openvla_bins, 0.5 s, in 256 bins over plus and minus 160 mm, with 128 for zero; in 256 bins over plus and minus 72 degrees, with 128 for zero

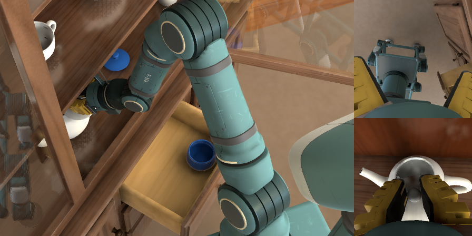R -243 -50 1434, -81 3 58, 31 -82 47, 15. L -189 408 1104, -1 50 87, -33 -82 47, 87. Camera 2094, 1 -50 -87

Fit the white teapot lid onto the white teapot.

89 118 137 128 128 128 20 128 128 128 128 128 128 254
